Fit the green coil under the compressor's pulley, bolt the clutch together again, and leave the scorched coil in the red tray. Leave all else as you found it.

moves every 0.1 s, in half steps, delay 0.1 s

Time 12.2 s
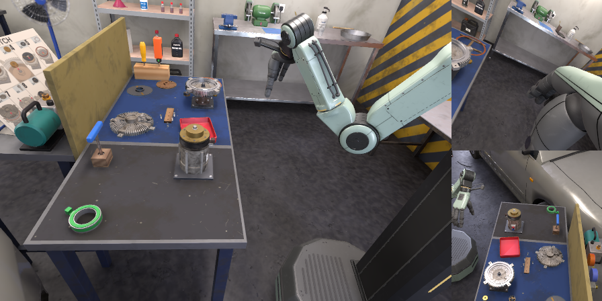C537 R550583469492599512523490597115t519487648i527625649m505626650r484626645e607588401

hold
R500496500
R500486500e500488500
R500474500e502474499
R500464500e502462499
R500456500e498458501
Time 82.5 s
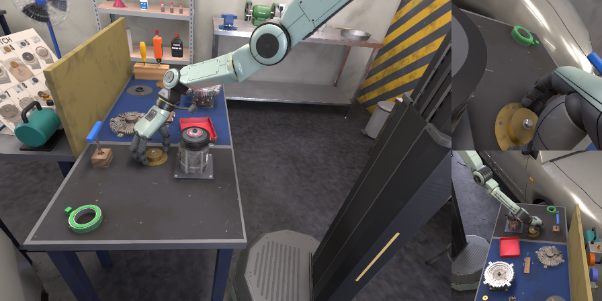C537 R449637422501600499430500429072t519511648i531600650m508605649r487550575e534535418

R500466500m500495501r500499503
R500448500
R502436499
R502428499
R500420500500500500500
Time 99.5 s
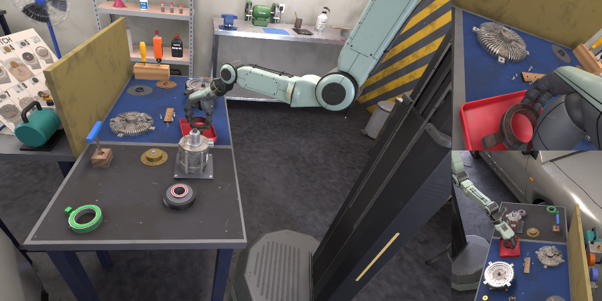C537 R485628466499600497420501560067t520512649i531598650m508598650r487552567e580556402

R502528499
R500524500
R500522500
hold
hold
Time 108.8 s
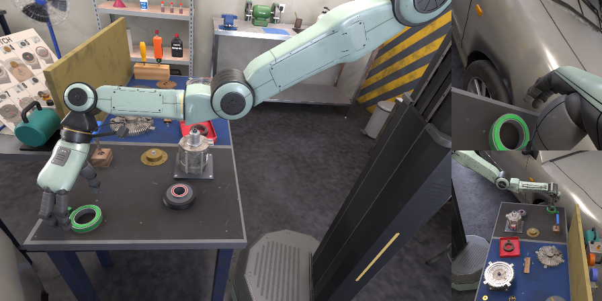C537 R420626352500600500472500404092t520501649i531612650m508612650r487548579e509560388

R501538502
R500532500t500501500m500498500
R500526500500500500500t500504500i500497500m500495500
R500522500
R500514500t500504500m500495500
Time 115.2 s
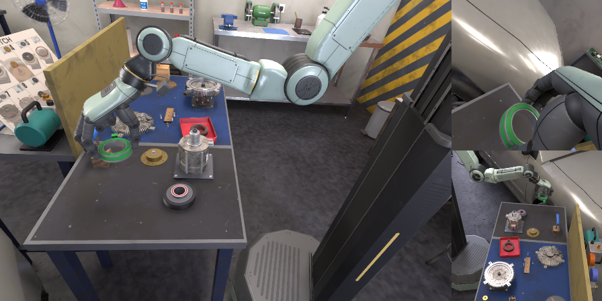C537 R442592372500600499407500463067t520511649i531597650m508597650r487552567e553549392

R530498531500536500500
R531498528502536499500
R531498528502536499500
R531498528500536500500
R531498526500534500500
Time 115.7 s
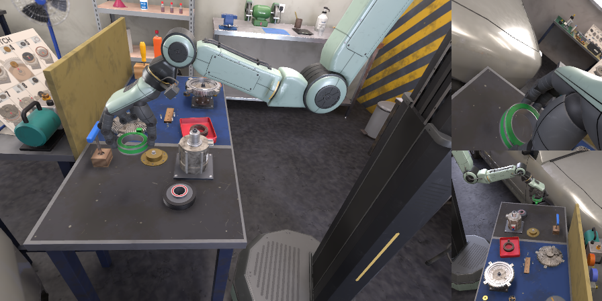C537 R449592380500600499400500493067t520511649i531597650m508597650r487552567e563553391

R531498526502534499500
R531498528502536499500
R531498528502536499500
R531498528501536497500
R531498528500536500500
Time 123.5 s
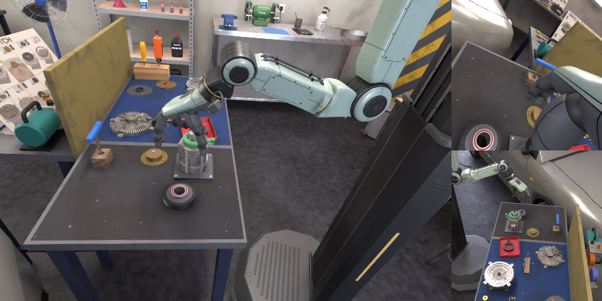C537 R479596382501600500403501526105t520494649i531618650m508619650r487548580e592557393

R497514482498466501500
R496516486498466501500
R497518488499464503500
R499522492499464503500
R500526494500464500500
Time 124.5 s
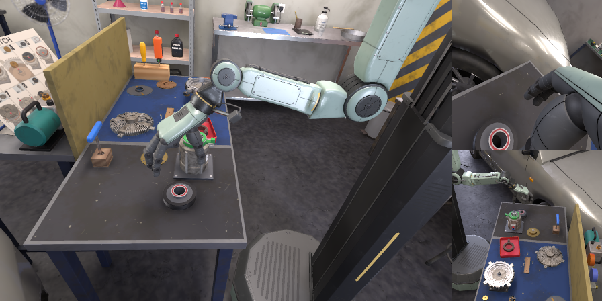C537 R478609376500600500411500455105t520494649i531618650m508619650r487548580e589557393

R500530500498464501500
R500530500498466501500
R500532500500470500500
R500538500502474499500
R500540500500484500500
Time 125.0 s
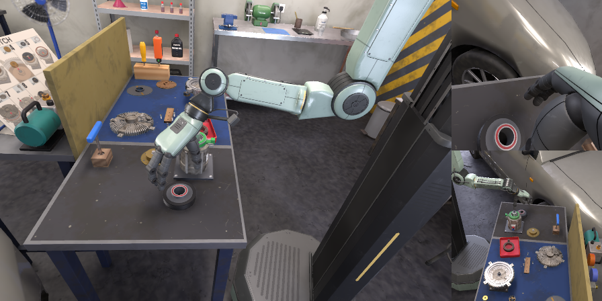C537 R478617376500600500427500432105t520494649i531618650m508619650r487548580e583556394

R500536500
R501522502
hold
hold
hold
R502512499
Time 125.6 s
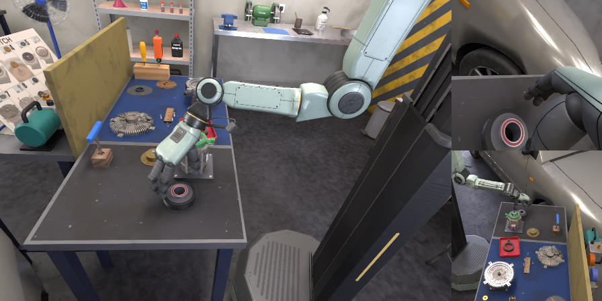C537 R478623376500600499430499429105t520494649i531618650m508619650r487548580e581556394

R502526499
R500534500
R500538500
R500536500
R500532500t500501500m500499500
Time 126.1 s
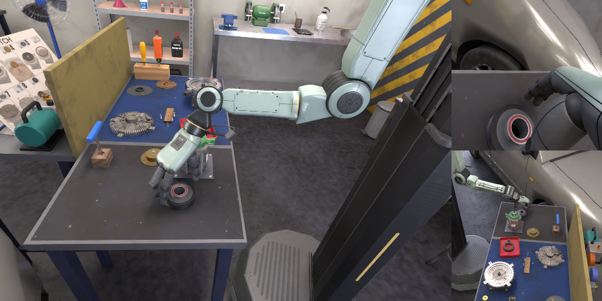C537 R478630376500600499430500429105t520494649i531618650m508619650r487548580e580556394

R500526500t500505500i500496500m500496500
R500522500
R500514500502500499500t500504500m500496500
R500504500t500504500i500497500m500496500
Rt500504500i500497500m500496500
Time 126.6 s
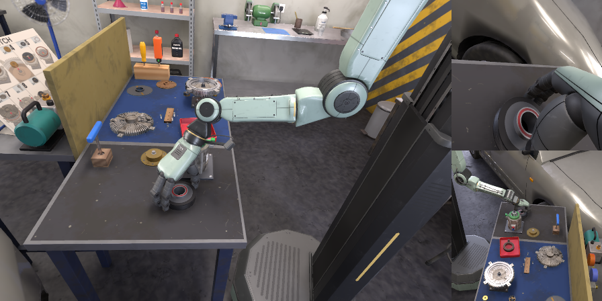C537 R478637376500600500430500429097t520498649i531614650m508615650r487548580e578556394

Rt500499500i500497500m500496500
Ri500497500m500500499
Rt500507501i499499500m500498500
Rt500524500i499491500m500490499r500500497
Rt501539498i499484501m500482499r500500496
R500496500t502542497i499481501m500480498
R499482498t502542496i499479500m500478497r500500497
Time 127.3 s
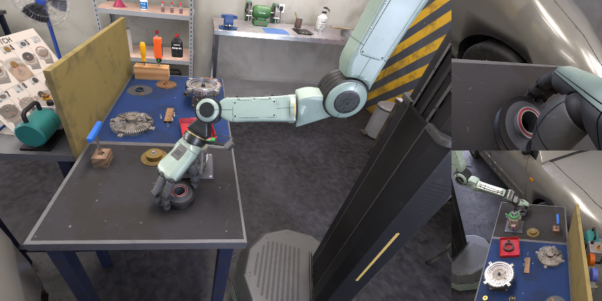C537 R478637376500600500430500429089t520502649i531610650m508611650r487548576e578556394

R499462498r500500497
R498436501r500500497
R501418502r500501497
R500404500r500501497
R500404500
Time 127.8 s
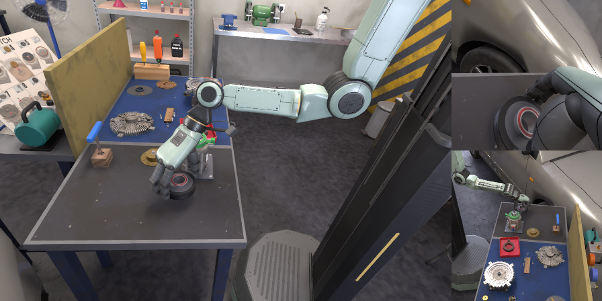C537 R478623376500600500430500429089t520502649i532610650m508611650r487549572e581556394

R498408501i498479500r500501497
R500412504
R502414516
R508422534r500501498
R512440560
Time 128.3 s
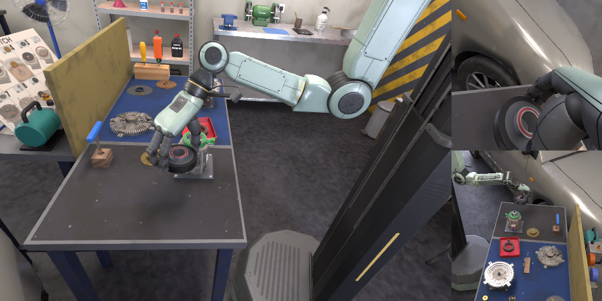C537 R479598380500600500430500429089t520502649i532610650m508611650r487551568e581556394

R516460584
R519478596
R519490598
R518496594
R518498584
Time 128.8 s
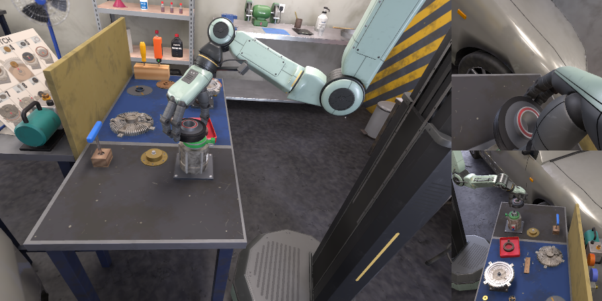C537 R483593402500600500430500429089t520502649i532610650m508611650r487551567e580556397

R513506557
R507512532
R503508512
hold
hold
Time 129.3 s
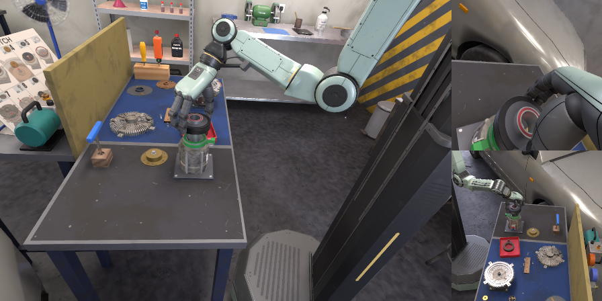C537 R486595413500600500430500429089t520502649i532610650m508611650r487551567e578556400

hold
R500500500
R501506502
R503510501
R502514499
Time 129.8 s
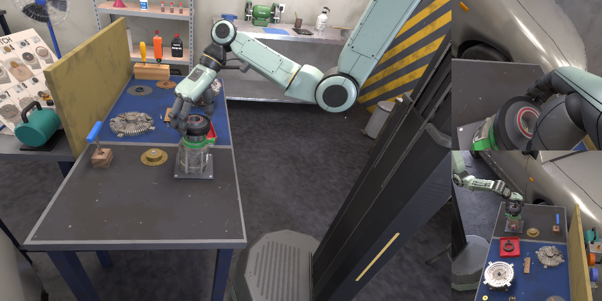C537 R486597413500600500430500429089t520503649i532610650m508611650r487551567e578556400

R500514500t503541496i497479500r500501500
R500510500
R500506500
R502506499
hold
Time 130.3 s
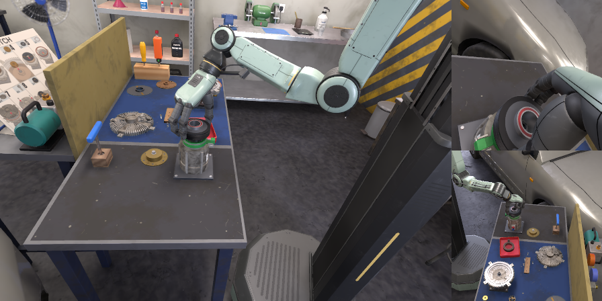C537 R486601413500600500430500429088t520502649i531610650m508610650r487552567e579556399

hold
R500504500t501521500i499489500m500489499
R500500500t500499500i501500500m500500501
Ri500501500m500501500
hold
Rt500501500i499501500m500501499
Rt500500501m500501500
Rt500496500i500505500m500505500r500500501
R500496500t499493500i500508500m500508500r500498505
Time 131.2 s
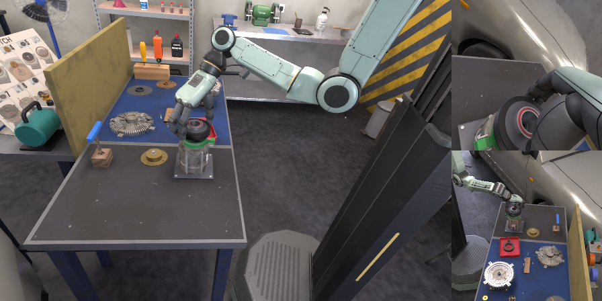C537 R486601413500600500430500429095t520499649i530613650m508613650r487552567e579556399

R500486500t499495499i500506500m500506500r500498506
R500476500i500502500m500502500r500499506
R500470500r500499507
R500472500r500499506
R499484498r500498505
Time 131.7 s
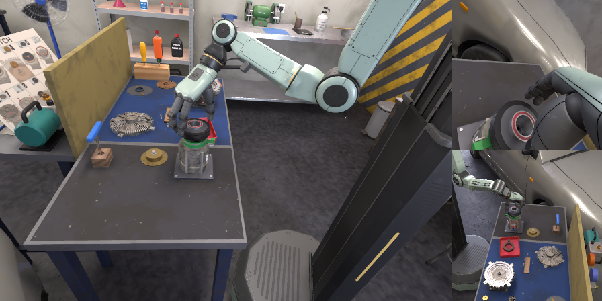C537 R486595413500600500430500429107t520494649i531619650m508619650r487550576e578556400

Rr500499502
R500500500
hold
Rt500503500i500499500m500498500
Rt500506500i500496500m500495500
R500502500t500509500i500493500m500491500
Rt500510500i500490500m500490500
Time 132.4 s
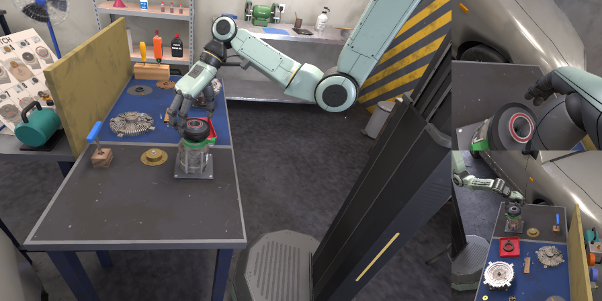C537 R486594413500600500430500429102t520496649i531617650m508617650r487548579e578556400

Rt500511500i500490500m500489500
Rt500511500i500490500m500489500
Rt500510500i500490500m500489500
Rt500504500i500491500m500495500
Rt500503500i500497500m501496500
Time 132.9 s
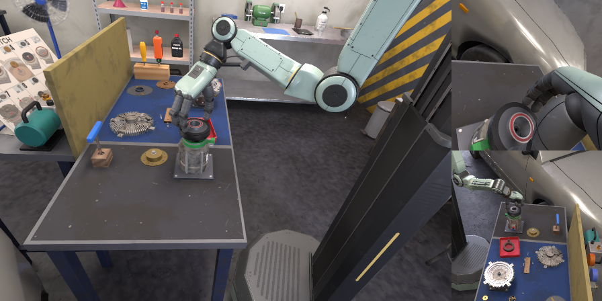C537 R486594413500600500430500429070t520512649i530602650m508600650r487548579e578556400

Rt500499500m501499500
Rt500509499i500497499m500495499r500500499
Rt499500500i500499500m500499500r500500501
Rt500506500i500497500m500497500r500501500
Rt500497500i501500500m500502500r500500501
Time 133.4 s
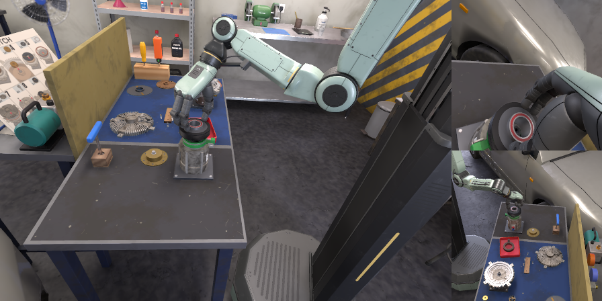C537 R486594413500600500430500429058t520518649i530596650m508595650r487549580e578556400

Rt500498500m500501500
R500502500i500501500
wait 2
R500502500
R500510500
R500518500
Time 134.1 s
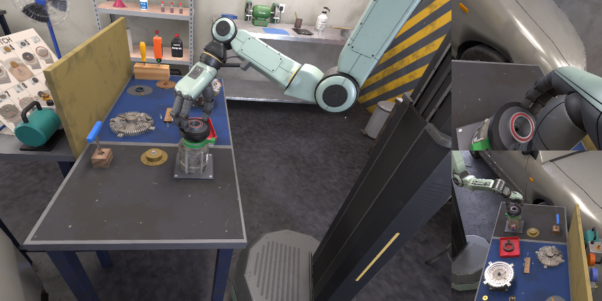C537 R486595413500600500430500429061t519516648i531597650m508596650r487548580e578556400

R500524500
R500530500
R500536500m500501501
R501542502
R501544502
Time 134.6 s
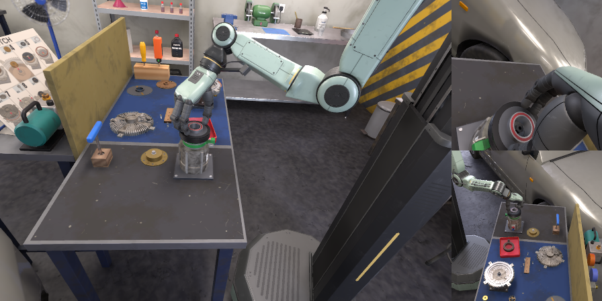C537 R486599413499600500430500428062t520515648i531596650m508595649r487548580e578555400

R500544500t499501501m500502502
R502542499
R503540501
Rm500503501
Rt499502500
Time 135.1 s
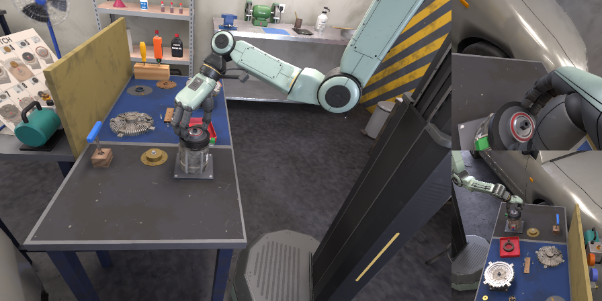C537 R485603413499600500430500429061t520516649i531596650m508596650r487548580e579556399

R500514500t499501500
R500500500
R500496500m500503501
hold
Rt500499500
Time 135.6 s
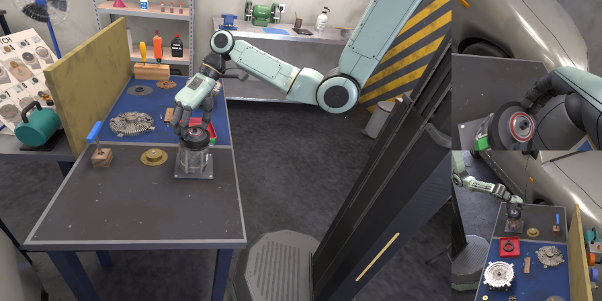C537 R485603413500600500430500429062t519517649i531597650m508599651r487548580e579556399

Rm500499500
R500496500m500498499
R498482501
R494468502t501498500i500502500m500501499
R476462506t501495500i500504500m500504500
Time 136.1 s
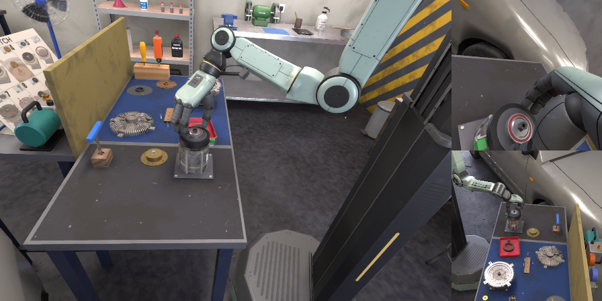C537 R485600413500600500430500428062t519516649i531597650m508597650r487548580e579556399

R451464512i500504500
R423478519
R403494523
R397500524
R401504522
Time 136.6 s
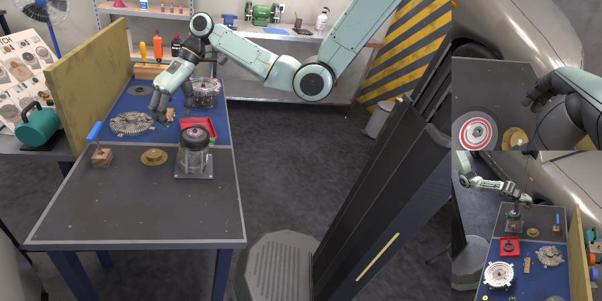C537 R467594418501600500430501428070t520511649i531601650m508601650r487548580e564552406

R415522520
R433546517
R461568510
R484580504
R498586501
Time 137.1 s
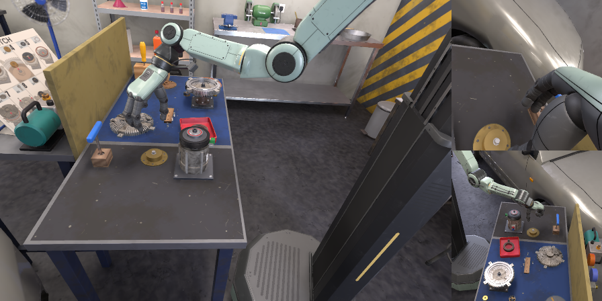C537 R449605422501600500430501428070t520511649i531601650m508601650r487548580e545543413

R502580499
R502566499
R502546499
R502522499
hold
